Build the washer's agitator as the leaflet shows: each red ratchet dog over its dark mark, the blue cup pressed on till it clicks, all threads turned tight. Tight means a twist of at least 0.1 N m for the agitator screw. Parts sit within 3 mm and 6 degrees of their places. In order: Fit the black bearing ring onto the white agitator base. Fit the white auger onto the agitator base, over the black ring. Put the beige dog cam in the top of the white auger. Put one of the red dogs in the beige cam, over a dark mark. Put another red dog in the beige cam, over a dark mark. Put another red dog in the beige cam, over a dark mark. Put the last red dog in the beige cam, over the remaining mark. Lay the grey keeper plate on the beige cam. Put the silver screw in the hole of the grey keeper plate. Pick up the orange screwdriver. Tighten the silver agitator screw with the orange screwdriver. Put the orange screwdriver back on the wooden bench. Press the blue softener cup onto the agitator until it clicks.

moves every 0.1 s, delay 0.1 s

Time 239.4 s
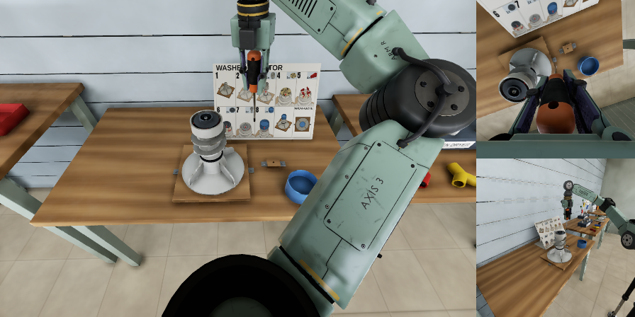C549 R509562371506600500596494474028e559539306 E502549

R451475492498454503500e474484510
R447489491499456503500e476495515
R452500493499468503500e480503516
R461503494499480502500e483504513
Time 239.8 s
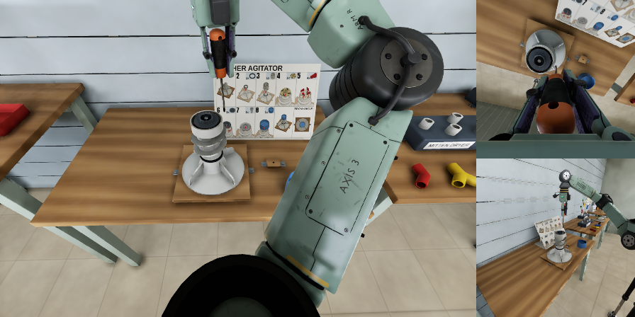C549 R486553368501600500591499542028e545533313 E502549

R473503495500490502500e488502509
R485501497500496501500
R494500499
hold
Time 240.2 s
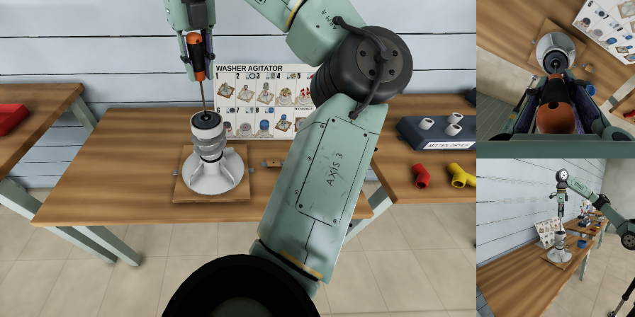C549 R478554366500600499586500551028e541533316 E502549

hold
hold
R501502500
R501505500
R501507501501500500500
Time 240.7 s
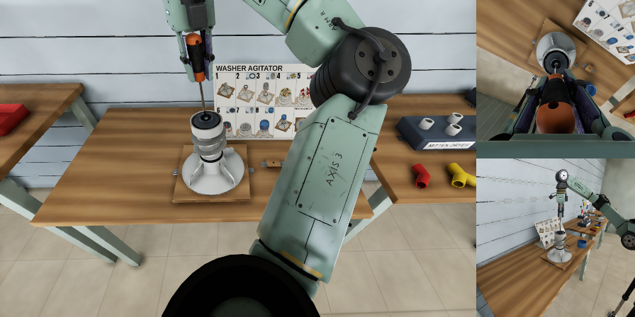C549 R478555366500600499586500550028e542534316 E502549

R500506501
R500505500
R500504500500504500500
R500502500500523500500e501493495
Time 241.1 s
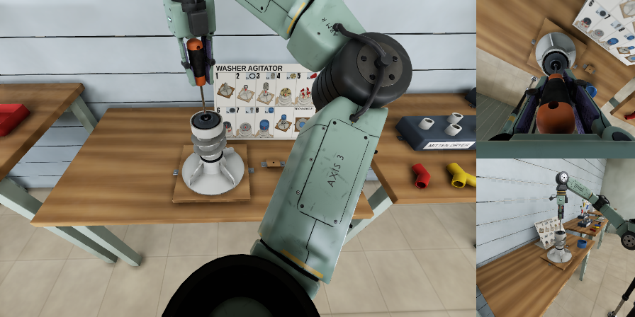C549 R478557366500600500587500549028e543535316 E502549

R500502501500544500500
R500502501500555500500e501484488
R500502501500557500500
R500502500500557500500e500493495
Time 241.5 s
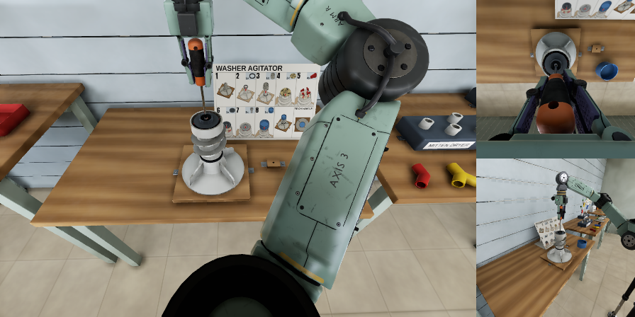C549 R478557367500600500598500480028e543529312 E502549

R500501500500557499500e500501501
R501501500500557500500
R501501501499556500500e500500500
R501501500500556500500e500501500
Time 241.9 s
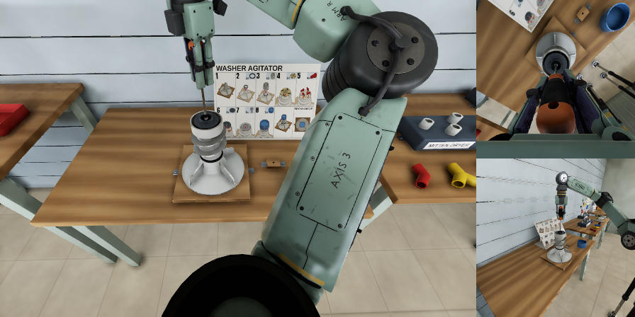C549 R478557366500600500560500420028e543529312 E502549

R500501500500557500500e500504502
R500501500500557500500
R500501500499556500500e500500501
R500501500500557500500e501501500
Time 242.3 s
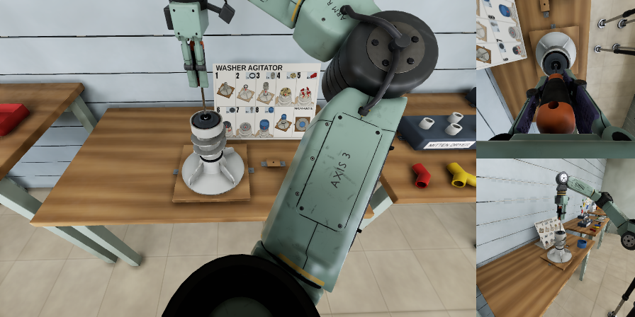C549 R479557367500600500471500404028e543529312 E502549

R500502500500557500500e501503501
R500502500500556500500
R500502500500556500500e501500500
R500502500500558500500e502504502
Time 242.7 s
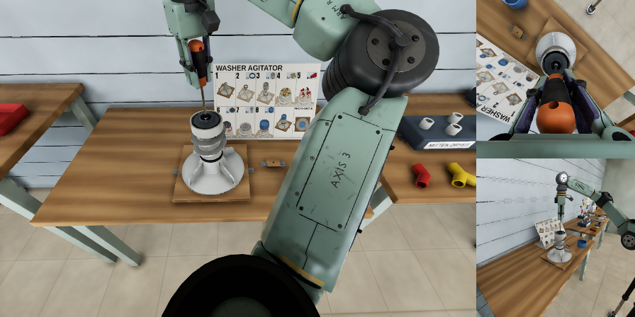C549 R479557366500600500410500457028e543528312 E502549

R500502500500557501500
R500502500500556501500e502501499
R500502500500555500500e501501500
R499502501500556500500e500504503
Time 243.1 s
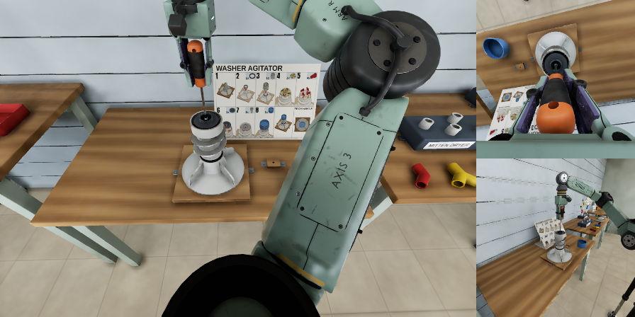C549 R479557366500600500407500538028e543528312 E502549

R499502501500556500500
R500502501500557500500e500501500
R500502500500553500500
R500502500500534500500
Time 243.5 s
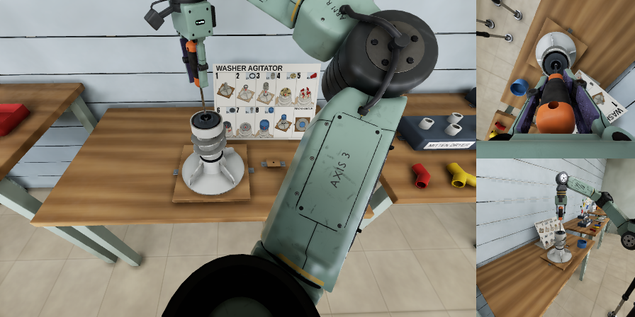C549 R478557366500600500454500589028e543528312 E502549

hold
R500502500500502500500
hold
R500501501
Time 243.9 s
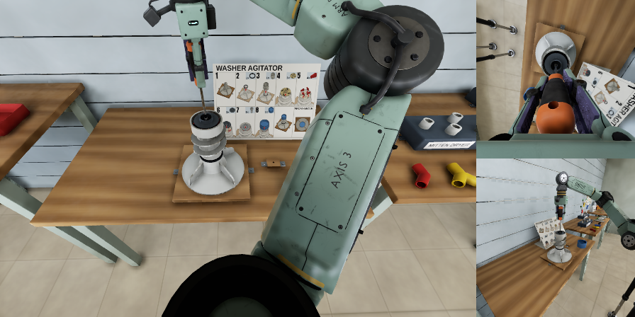C549 R478557366500600500474500597028e543527311 E502549

R500499501
R500496500500495500500
R500496500501475500500
R500497500501453500500
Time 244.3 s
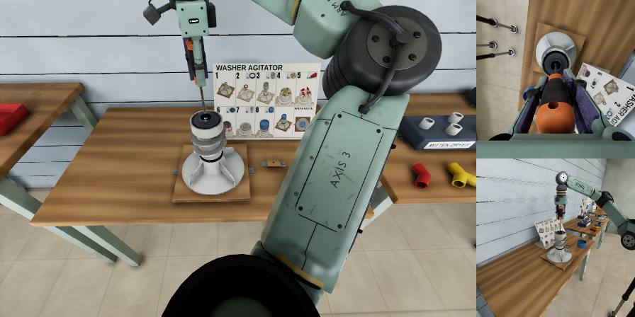C549 R478556366500600500468500595028e542527311 E502549

R500500500500442500500e501518512
R500500500500440500500
R500500500500440500500e498514510
R501500500500440499500e499508505
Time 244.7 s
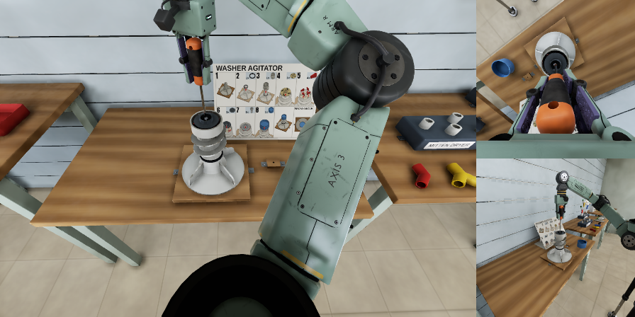C549 R478556366499600500405499530028e542536317 E502549

R501500500500440499500e499502502
R500500500500439500500e499500501
R500500500500439500500e499499500
R500500500500440500500e500500500
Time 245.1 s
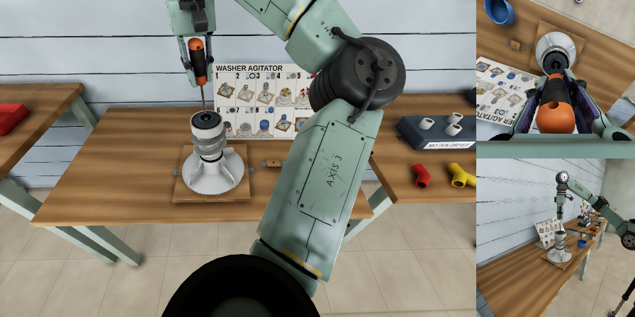C549 R479556366500600500411500455028e542537317 E502549

R500499500500440500500e500499500
R500500501500440500500e499499500
R500500501500439500500e499499500
R500500500500440500500e499500500
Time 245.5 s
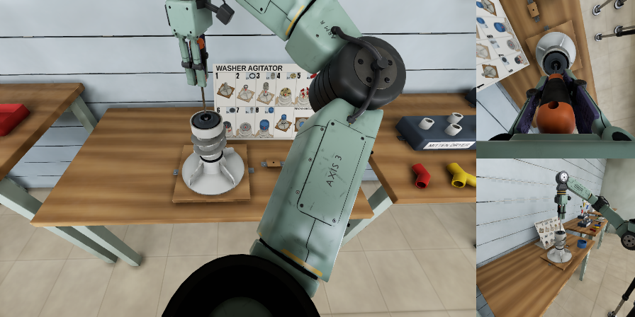C549 R479556367500600500490500401028e542536317 E502549

R499499500500441500500e499499500
R499500500500439500500e500500500
R500500500500440500500e500500500
R500500500501440500500e501501500
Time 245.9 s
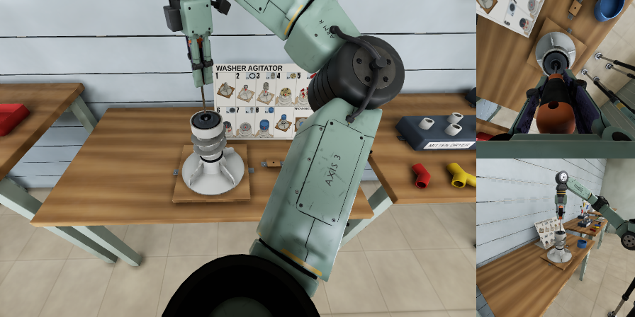C549 R478556367500600500570500429028e542536317 E502549

R500499500501440500500e500500500
R499500499500440500500e500499500
R500500500500441500500e500499500
R500500500500444500500e500500500
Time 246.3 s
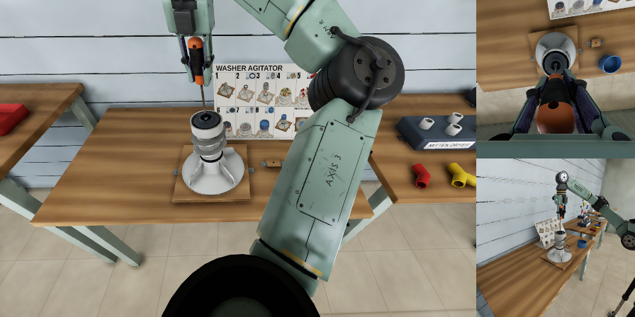C549 R478556367500600500600500509028e542536317 E502549

R500503500500465500500
R500505500500491500500
R500504500500522500500e502494495
R500502500500546500500e502485490
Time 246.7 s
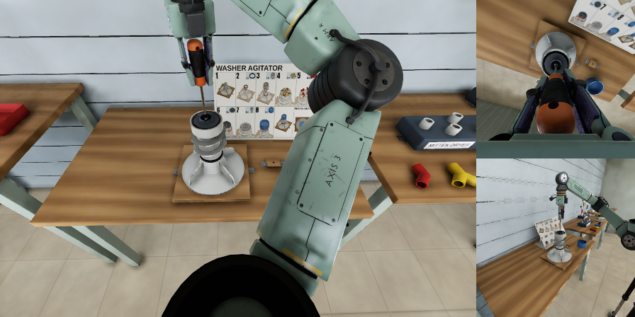C549 R478557366500600500594500533028e542537318 E502549

R500502500500558500500
R500502501500561500500e500482489
R501502501499561500500
R501502500500561500500e500493495
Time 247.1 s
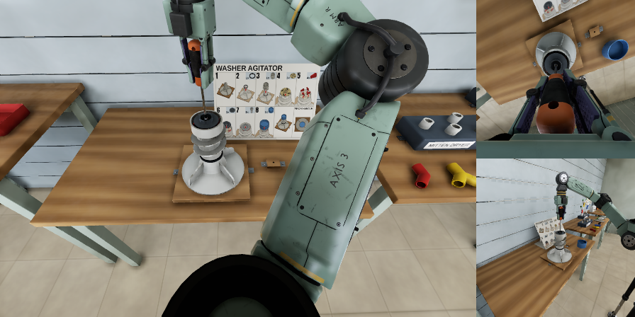C549 R478557367500600500588500453028e543531313 E502549

R500502500500561499500e500498499
R500502500499560500500e499499500
R500502500499560500500e500501501
R500502500500561500500
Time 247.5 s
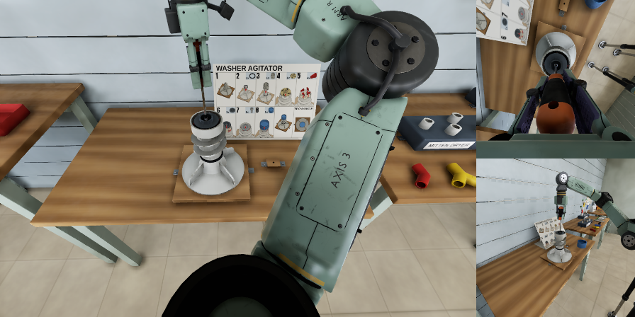C549 R479557367500600500509500400028e543529312 E502549

R500502500500561500500e501502501
R500502500500561500500
R500502500500560501500e501502501
R500502500500561501500e502504502
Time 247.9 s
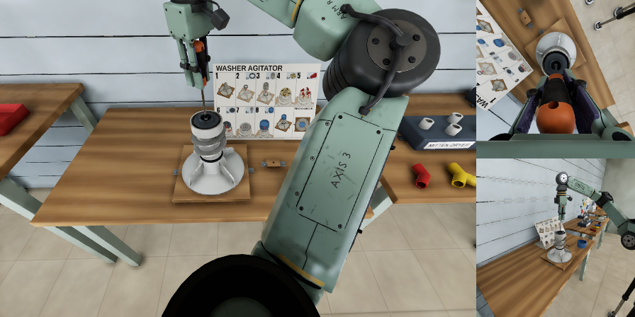C549 R479557366500600500429500429028e543528312 E502549

R500502500500562501500e501503502
R500502500500560500500e501503502
R500502500500560500500e501503502
R500502500500561500500e501501500
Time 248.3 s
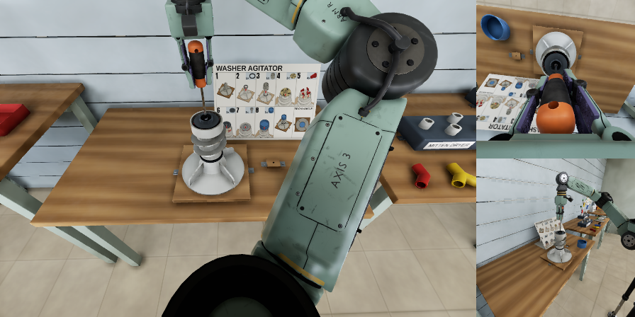C549 R479558366500600500401500511028e543529312 E502549

R500502500500560501500e501502501
R499502500500560500500
R499502501500561500500e500499499
R500502501500558500500
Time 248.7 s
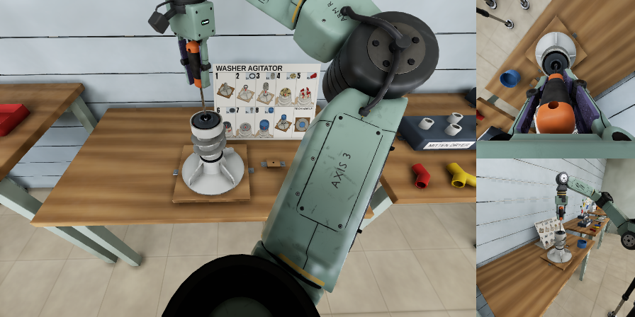C549 R478558366500600500445500583028e543528312 E502549

R500502501500536500500
R500502500500515500500
R500502500
hold
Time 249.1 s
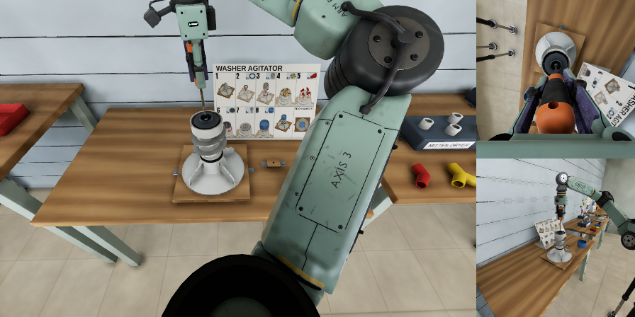C549 R478558366500600500474500597028e543527311 E502549

hold
R500499501
R500497501500496500500
R500496500500475500500
R500497499501453500500
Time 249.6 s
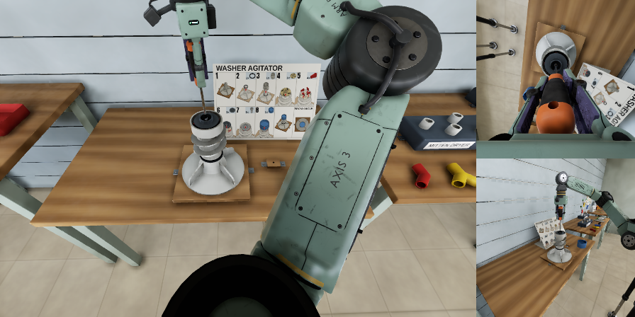C549 R478557366500600499468501595028e542527311 E502549

R500500500501442500500
R500500500500439500500e499518512
R501500500499440500500e498513509
R501500500500440500500e498508506
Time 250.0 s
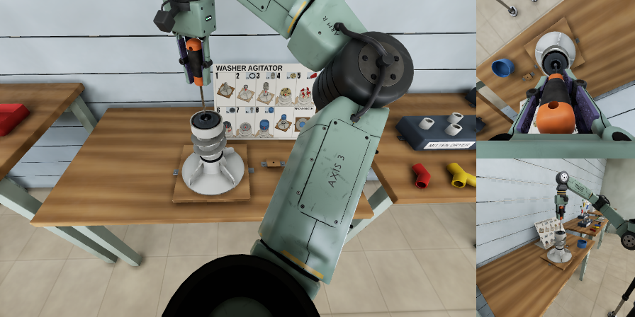C549 R479556366500600500405500530028e543536317 E502549

R500500501500440500500e499503502
R500500500500439499500e499499500
R500500500500441499500e499499500
R500500500500439500500e500500500
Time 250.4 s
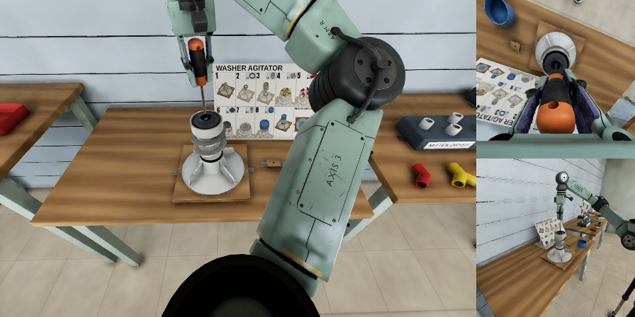C549 R479557366500600500416500446028e542537317 E502549

R500500501500439500500e500500500
R500499500500440500500e500500500
R500500500500440500500e500500500
R500500500500439500500e500500500
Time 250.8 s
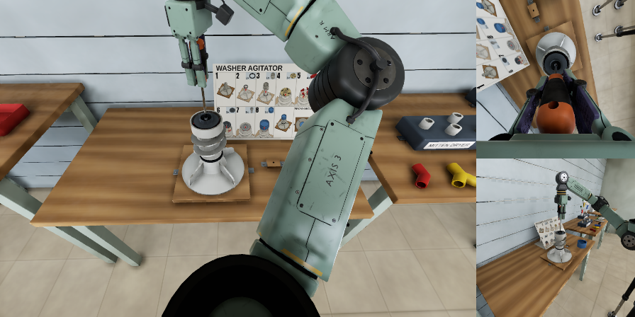C549 R479556366500600500488500401028e542537317 E502549

R500500500500439500500e500499500
R499499500500440500500e499499500
R499500500500440500500e499499500
R500500500500439500500e500500500
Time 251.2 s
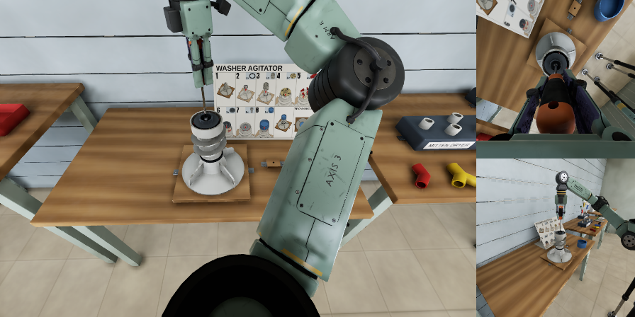C549 R478557367500600500570500428028e542537317 E502549

R500500500500440500500e500500500
R500500500500440500500e500500500
R499500500500441500500e500500500
R500500500500444500500e500500500
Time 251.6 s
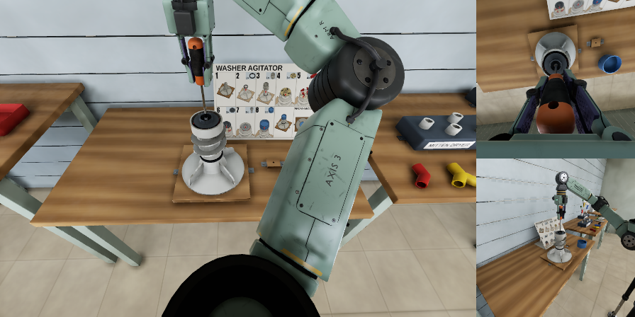C549 R478557367500600500600500508028e542537317 E502549

R500502500500464500500
R500505500500491500500
R500504500500522500500e503494495
R501502501500547500500e503485490
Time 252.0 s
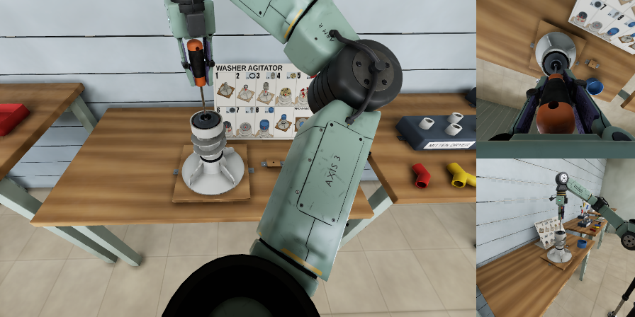C549 R478558366500600500596500526028e542536317 E502549

R501502501500559500500
R500502500500560499500e500483488
R500502500500560499500
R500502500500561500500e500492494
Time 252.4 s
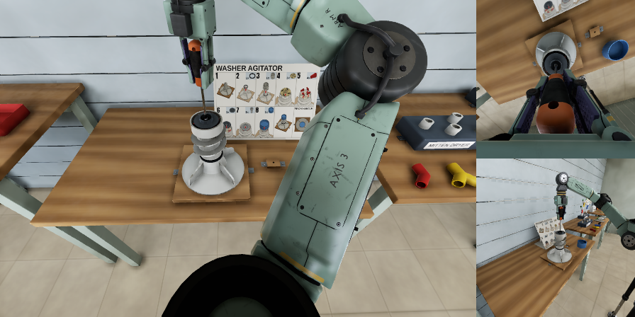C549 R478557367500600500582500443028e543529312 E502549

R501502500500560500500e500498499
R501502501499561500500e500499500
R500502500499560500500e500502502
R500502500500562500500
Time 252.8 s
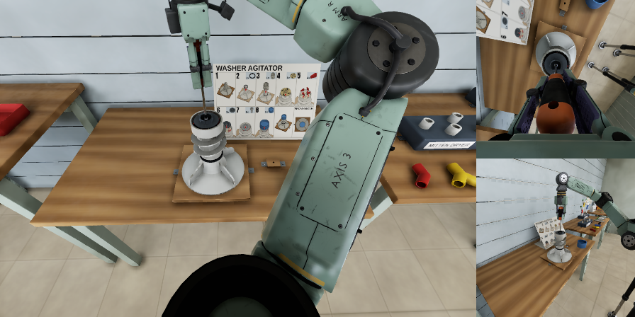C549 R479558367500600500509500400028e543529312 E502549

R500502500500560500500e500501501
R500502500500560500500e501502501
R500502500500561500500e501502501
R500502500500562500500e501502501
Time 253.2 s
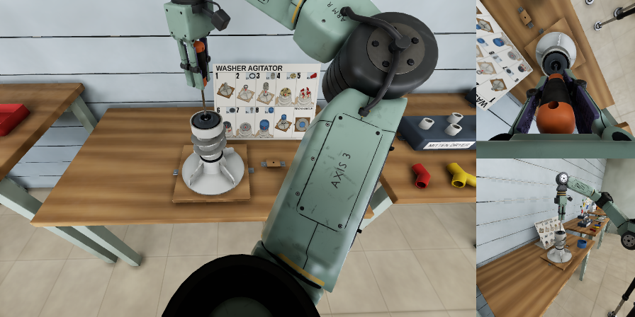C549 R479558366500600500429501429028e543529312 E502549

R500502500500562501500
R500502500500560501500e501502500
R499502500500559500500
R499502500500560500500e500502502
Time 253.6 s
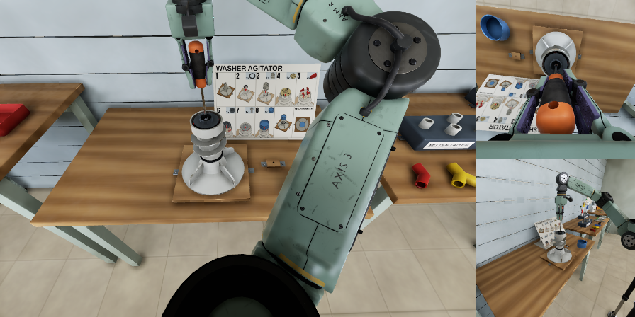C549 R479557366500600500400500499028e543528312 E502549

R499502500500562500500e501503502
R500502500500561501500e501501501
R500502501500561501500e501502501
R499502501500557500500
